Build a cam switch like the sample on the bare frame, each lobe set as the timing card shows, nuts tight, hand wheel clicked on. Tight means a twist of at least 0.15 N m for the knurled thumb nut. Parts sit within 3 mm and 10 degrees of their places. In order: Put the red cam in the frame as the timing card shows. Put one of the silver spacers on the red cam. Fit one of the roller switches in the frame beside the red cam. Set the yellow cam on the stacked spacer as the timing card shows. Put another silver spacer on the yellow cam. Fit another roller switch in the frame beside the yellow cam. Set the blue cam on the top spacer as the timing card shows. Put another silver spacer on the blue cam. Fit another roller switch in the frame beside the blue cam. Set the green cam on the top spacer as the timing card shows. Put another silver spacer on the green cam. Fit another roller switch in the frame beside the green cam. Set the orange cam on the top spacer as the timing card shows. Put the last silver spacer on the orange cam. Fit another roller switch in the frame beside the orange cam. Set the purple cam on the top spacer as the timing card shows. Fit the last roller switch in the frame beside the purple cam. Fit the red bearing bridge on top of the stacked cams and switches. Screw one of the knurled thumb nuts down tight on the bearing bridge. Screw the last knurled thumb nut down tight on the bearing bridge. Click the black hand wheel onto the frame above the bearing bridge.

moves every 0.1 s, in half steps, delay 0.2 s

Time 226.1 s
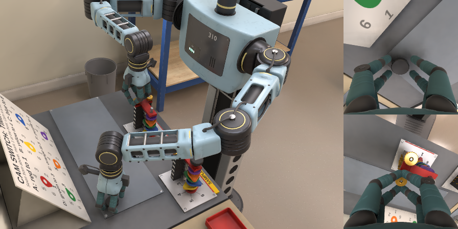C541 R485686482499600500580501440000t519497629i519507631m481504630r481494630e445632546 L475714398500600500522500598038t519527631i519473631m481472631r481528631e550643404

R502500501498492499500t500516490i500472481m500473481r500527482
R503500503500478500500t500507496i500483490m500485491r500516491
R503498503500438500500t499496501i500499498m500501499r500501499
R501498503500396500500t499492502i500504500m500507501r500495501
R501498503500366500500e499494502
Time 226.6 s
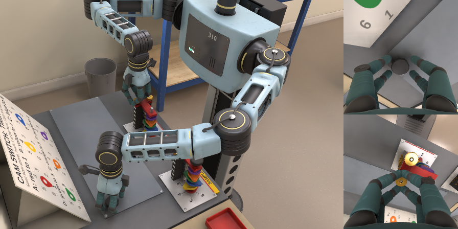C541 R485686482500600500584500446000t519497629i519507631m481504630r481494630e445632547 L475714398500600500522500598038t519527631i519473631m481472631r481528631e550643404

R501500503500352500500
R501500503500348500500
R502500501500348500500
R502498501500348500500
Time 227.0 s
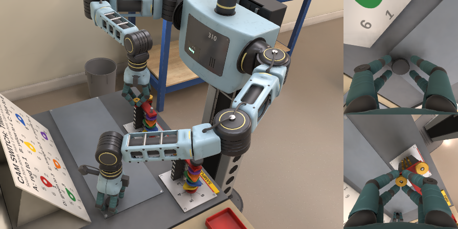C541 R485686482500600500596500528005t518489631i519511631m481511631r481489631e445632547 L475714398500600500522500598038t519527631i519473631m481472631r481528631e550642404

R502498501499348502500
R504500501499346502500
R503500503499346502500e501494498
R501500503500346500500
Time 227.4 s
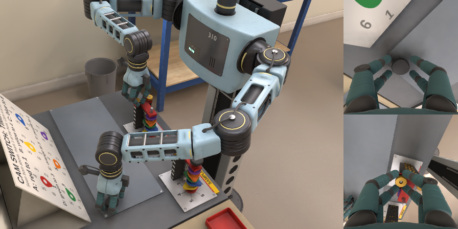C541 R485686482500600500550500587005t518489631i519511631m481511631r481489631e445632547 L475714398500600500522500598038t519527631i519473631m481472631r481528631e550642404

R501498503500348500500
R502498501500348500500
R502498501500348500500
R502500501500346500500
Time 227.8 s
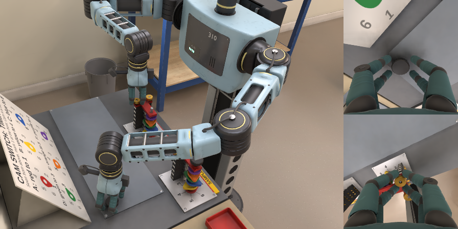C541 R486686482500600500455500589005t518489631i519511631m481511631r481489631e445631547 L475714398500600500522500598038t519527631i519473631m481472631r481528631e550642404

R501500503500346500500
R501500503500346500500e500496500
R501498503500348500500
R502498501500348500500
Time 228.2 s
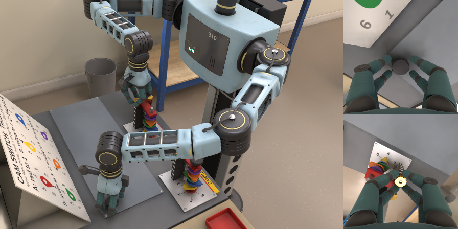C541 R486686482500600500405500533005t518489631i519511631m481511631r481489631e445632547 L475714398500600500522500598038t519527631i519473631m481472631r481528631e550642404

R502498501500348500500
R502500501500346500500
R501500503500346500500
R499500502500346500500
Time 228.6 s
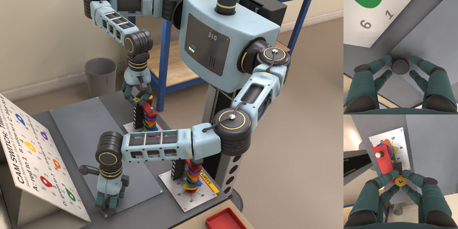C541 R486686482500600500421500439005t518489631i519511631m481511631r481489631e445631547 L475714398500600500522500598038t519527631i519473631m481472631r481528631e550642404

R499498502500348500500e500494500
R502500501500348500500
R502500501500356500500
R502500501500396500500
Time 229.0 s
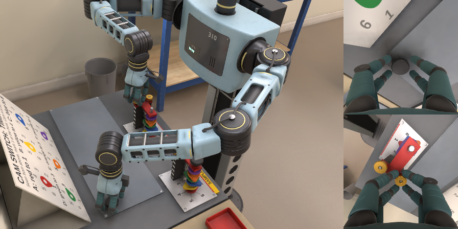C541 R485686482500600500486500401005t518489631i519511631m481511631r481489631e445631547 L475714398500600500522500598038t519527631i519473631m481472631r481528631e550642404

R501498503500442500500
hold
hold
hold
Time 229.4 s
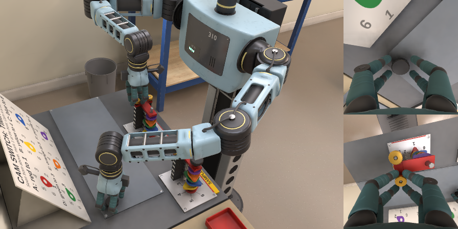C541 R485686482500600500540500408005t518489631i519511631m481511631r481489631e445631547 L475714398500600500522500598038t519527631i519473631m481472631r481528631e550642404

R502500501
R498500499499504502500t500505500i500496500m500495500r500505500
R494500498499512502500
R492498499500540500500t500505500i500495500m500494500r500505500
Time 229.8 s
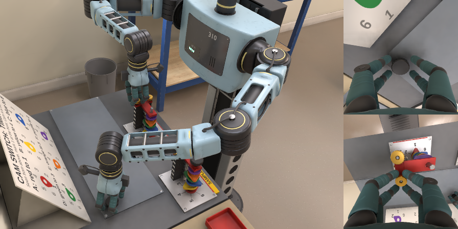C541 R485686482500600500541500409004t518490631i519510631m481510631r481490631e445631547 L475714398500600500522500598038t519527631i519473631m481472631r481528631e550642404

R495498503500584500500t500504500i500495500r500504500
R497500503500622500500t500509496i500487494m500488494r500512494
R496500505500644500500t500517490i500476485m500476485r500524485
R498500506500652500500t500522485i500468477m500468476r500532477e499496504
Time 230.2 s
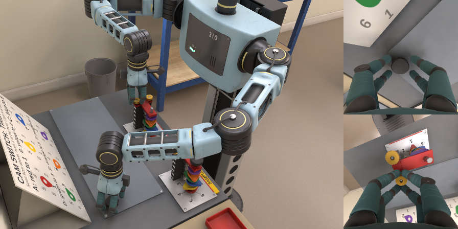C541 R485686483500600500494500400000t519494631i519506631m481506631r481494631e445632547 L475714398500600500522500598038t519527631i519473631m481472631r481528631e550642404

R498500506499654502500t500520487m500467476r500532477
R498498506499654502500m500468477
R500498506497654501500t499519489
R502498507498656499500i500471479
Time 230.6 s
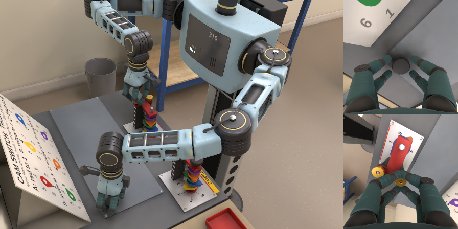C541 R486686483499600501427500432000t519497629i519504630m481505631r481495630e445631547 L475714398500600500522500598038t519527631i519473631m481472631r481528631e550642404

R502498507498656499500
R503498505500656500500e498496499
R503498505500654500500
R505498504500654500500i500470478
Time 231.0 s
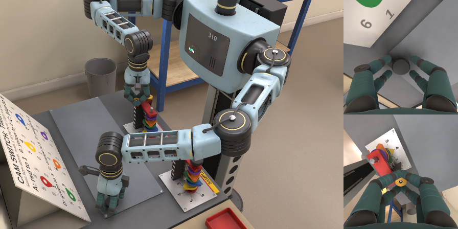C541 R486686482500600500401500513000t519498629i519505630m481505631r481495630e445632547 L475715398500600500522500598038t519527631i519473631m481472631r481528631e550642404

R505500504500654500500
R505500504500656500500
R504500501500656500500
R504498501499654502500
